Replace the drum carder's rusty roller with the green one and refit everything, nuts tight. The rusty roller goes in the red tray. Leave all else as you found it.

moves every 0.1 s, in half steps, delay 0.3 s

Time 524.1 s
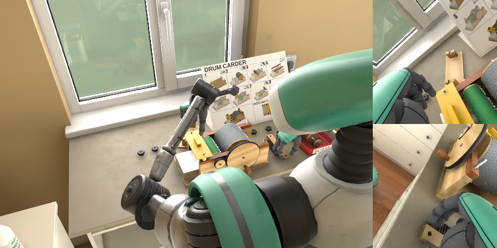C537 R584697458500600500403500475034t515522625i523571626m506572626r490540566l479539560e656627402 L503652450499600499531499405035t515488624i515419625m507457574r490459566l479461560e466642366

R500500500
hold
R500500500i501501500
hold
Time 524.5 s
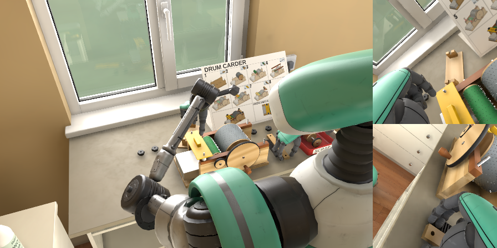C537 R584698458500600500403500475034t515522625i523571626m506571625r490540566l479539560e655628402 L503651450499600499531499405035t515488624i515419625m507457574r490459566l479461560e466642366

hold
hold
Rt500504500i500496500m500496500
Rt500505500i500494500m500495500
Rt500505500m500494500
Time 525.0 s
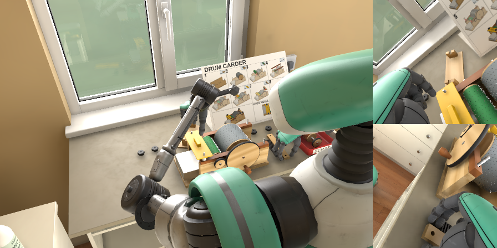C537 R584698458500600500403500475034t515522624i524571626m506571626r490540566l479539560e655628402 L503652450499600499531499405035t515488624i515419625m507457574r490459566l479461560e466642366

Rt500505500i499494500m500494500
Rt500504500i499494500m500494500
Rt500499500i500494500m500499500
Rt500506498i500497499m500497498l500500499
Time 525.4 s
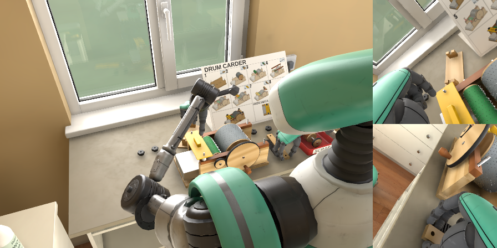C537 R584698458500600500403500475022t515528625i524565626m506565626r490540566l479539560e655628402 L502652450499600499531499405035t515488624i515419625m507457574r490459566l479461560e466642366

Rt501517495i499494498m500493497r500500497l500500498
Rt503527491i498490496m500489495l501500497
Rt503526491i498488496m500488495r500500497
Ri498487495m499487494r500500497l501501497
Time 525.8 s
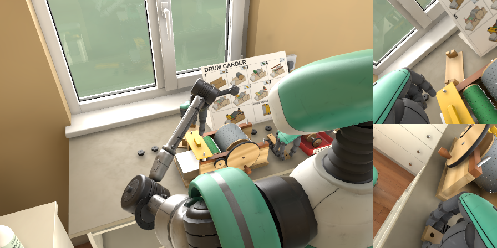C537 R584698458500600500403500475020t515528624i524563626m506563625r490540565l479539559e655628402 L503652450499600499531499405035t515488624i515419625m507457574r490459566l479461560e466642366

Rr500500497
Rm499487495r500500497l500500498
Rt503525491r500500497l500500498
hold
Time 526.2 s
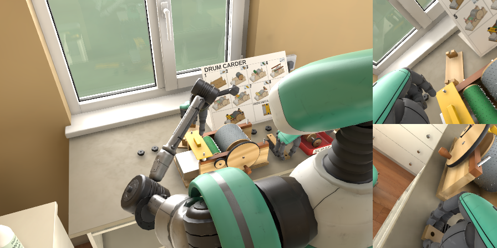C537 R584698458500600500403500475018t515529624i524563625m506563625r490540561l479540555e655628402 L503652450499600499531499405035t515488624i515419625m507457574r490459566l479461560e466642366

R500496500r500501497l500501498
R500482500
R500462500
R498444500r499501499l500501499
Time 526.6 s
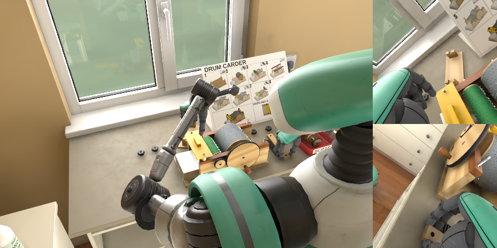C537 R584698458500600500403500475018t515529624i524563625m507563625r490540558l479540553e655628402 L503652450499600499531499405035t515488624i515419625m507457574r490459566l479461560e466642366

R496428499
R492412498500498502500
R486406497r500501499l500501499
R479410495498498500500
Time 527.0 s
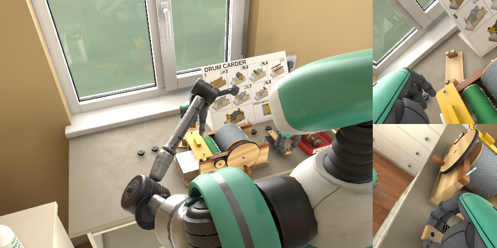C537 R584687458500600501403501475018t515529624i524562625m507563625r490542557l478541552e658624402 L503652450499600499531499405035t515488624i515419625m507457574r490459566l479461560e466642366

R473420492498496500500e493476513
R465434490
R458448488
R450466486500498500500
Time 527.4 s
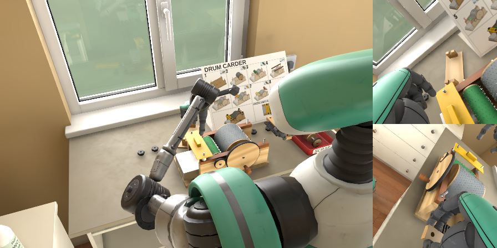C537 R580666456500600500404501473018t515529624i524562625m507563625r490542556l478542551e658619403 L503651450499600499530499405035t515488624i515419625m507457574r490459566l479461560e466642366

R444480485
R437494481500498500500
R431500477
R437504481500498500500
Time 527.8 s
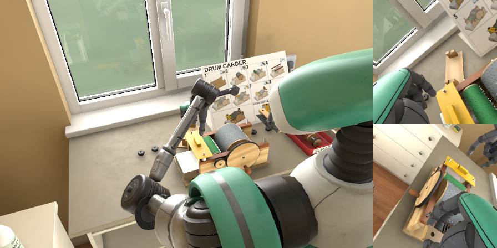C537 R570660453501600500404501472018t515529624i524562625m507563625r490542556l478542551e654618407 L503652450499600499531499405035t515488624i515419625m507457574r490459566l479461560e466642366

R450506486e476504515
R471514491e488500507
R491518496
R500512498
